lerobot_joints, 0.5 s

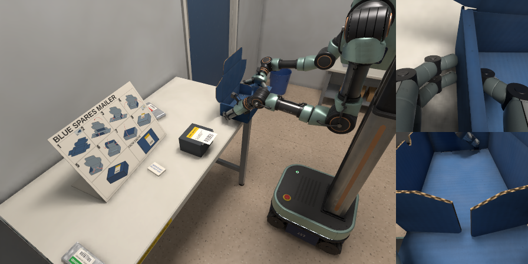R joints 16 0 62 70 -86 -11, 493 -17 37, 0 94 -34, 100 0 0, 126, tips 0 -86 137, 12 90 135, -12 88 136. L joints -11 0 105 10 -47 84, 529 207 27, 73 -13 -67, -8 -99 11, 8, tips 0 12 144, 12 -13 146, -12 -13 145. Torso joints 761. Base. Camera 85 1110 750, 44 -62 -64, -84 -54 -6
{"right_j1.pos": 16.1, "right_j2.pos": -0.1, "right_j3.pos": 62.2, "right_j4.pos": 70.3, "right_j5.pos": -85.8, "right_j6.pos": -10.9, "right_grip.pos": 100, "right_thumb_x.pos": 0.0, "right_thumb_y.pos": -86.0, "right_thumb_z.pos": 136.5, "right_index_x.pos": 11.5, "right_index_y.pos": 90.3, "right_index_z.pos": 135.4, "right_middle_x.pos": -11.5, "right_middle_y.pos": 88.5, "right_middle_z.pos": 136.4, "left_j1.pos": -10.7, "left_j2.pos": 0.1, "left_j3.pos": 105.1, "left_j4.pos": 10.4, "left_j5.pos": -47.3, "left_j6.pos": 84.3, "left_grip.pos": 6, "left_thumb_x.pos": 0.0, "left_thumb_y.pos": 12.1, "left_thumb_z.pos": 144.2, "left_index_x.pos": 11.5, "left_index_y.pos": -12.6, "left_index_z.pos": 145.6, "left_middle_x.pos": -11.5, "left_middle_y.pos": -12.8, "left_middle_z.pos": 145.4, "t1.pos": 761.0, "forward.pos": 0.0, "left.pos": 0.0, "turn_left.pos": 0.0}

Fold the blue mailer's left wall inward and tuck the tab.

{"right_j1.pos": 16.4, "right_j2.pos": -0.2, "right_j3.pos": 61.9, "right_j4.pos": 70.2, "right_j5.pos": -86.1, "right_j6.pos": -11.2, "right_grip.pos": 100, "right_thumb_x.pos": 0.0, "right_thumb_y.pos": -84.1, "right_thumb_z.pos": 137.4, "right_index_x.pos": 11.5, "right_index_y.pos": 87.0, "right_index_z.pos": 137.2, "right_middle_x.pos": -11.5, "right_middle_y.pos": 82.5, "right_middle_z.pos": 139.4, "left_j1.pos": -10.6, "left_j2.pos": 0.0, "left_j3.pos": 105.4, "left_j4.pos": 10.3, "left_j5.pos": -47.8, "left_j6.pos": 84.4, "left_grip.pos": 23, "left_thumb_x.pos": 0.0, "left_thumb_y.pos": 22.9, "left_thumb_z.pos": 145.1, "left_index_x.pos": 11.5, "left_index_y.pos": -22.8, "left_index_z.pos": 146.6, "left_middle_x.pos": -11.5, "left_middle_y.pos": -22.9, "left_middle_z.pos": 146.4, "t1.pos": 761.1, "forward.pos": 0.0, "left.pos": -0.1, "turn_left.pos": 0.0}
